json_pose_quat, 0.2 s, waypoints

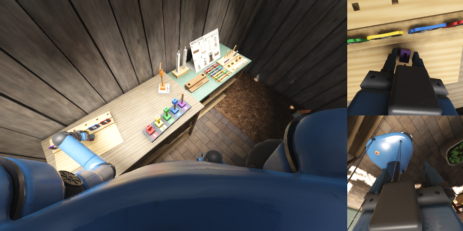R 150 -204 856, 1 0 -100, 0 -100 0, 94. L 434 555 844, 34 4 -94, 10 -100 0, 44. Base. Camera 95 -9 1648, 47 -7 -88, -14 -99 0
{"right": {"position": [0.150, -0.204, 0.856], "rotation": [0.000, -1.000, 0.000, -0.003], "gripper": 0.094}, "left": {"position": [0.434, 0.555, 0.844], "rotation": [0.010, -0.984, -0.049, -0.174], "gripper": 0.044}, "base": [0.000, 0.000, 0.000]}

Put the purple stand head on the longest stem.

{"left": {"position": [0.434, 0.556, 0.840], "rotation": [0.011, -0.983, -0.051, -0.175], "gripper": 0.015}}
